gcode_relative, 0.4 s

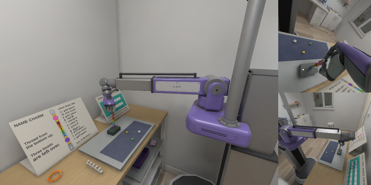R 639 236 972, 0 0 -100, -82 57 0, 0, tips 18 34 104, 19 60 104, 7 33 79, -8 29 71, -16 30 62. Camera 37 866 1398, 49 -82 -30, -86 -51 0

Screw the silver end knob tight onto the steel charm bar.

G91 G1 X0.7 Y-0.8 Z-0.1 A0.0 B-0.1 C-18.5 S0.0
M100 (middle) 0.1 -1.0 -3.6
M100 (ring) 0.2 -1.0 -3.3
M100 (little) -0.5 -0.1 -2.3
